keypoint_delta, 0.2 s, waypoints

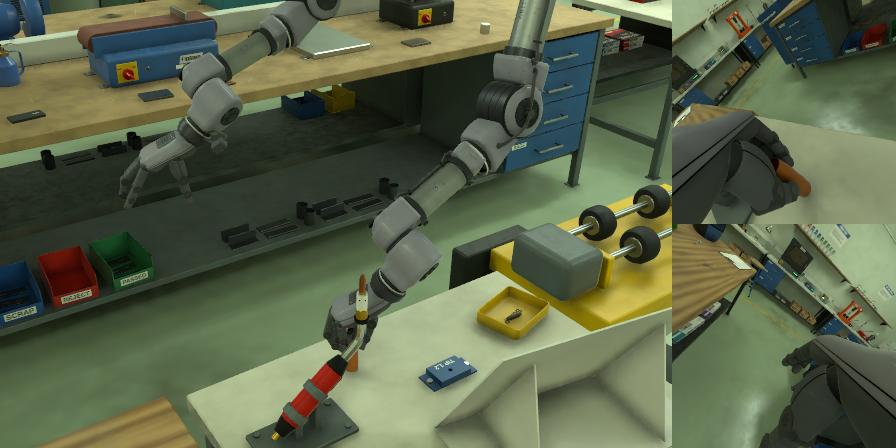R -341 671 1287, -15 99 0, -93 -14 -33, 96, tips 15 -12 123, 26 105 124, 5 106 125, -16 106 122, -40 102 103. L 32 859 1087, 0 100 0, 100 0 -3, 17, tips 15 -29 124, 22 -61 125, 5 -62 125, -11 -40 63, -27 -38 57. Camera 1685, 0 49 87, 100 0 0

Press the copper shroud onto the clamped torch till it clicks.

R500500500 L500486500484499500515499499t501486496i499508498m500508497r500500497l500500498
